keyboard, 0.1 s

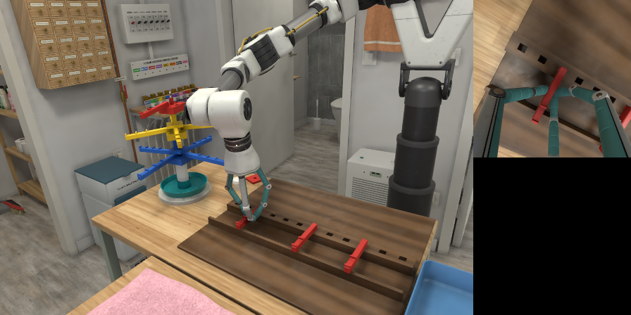R 6 448 705, 10 99 13, 79 0 -61, 6, tips 0 -13 198, 5 6 197, -4 6 197. Base. Camera 1339, -3 38 93, 100 7 0

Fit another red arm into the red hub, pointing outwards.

> r8 z20
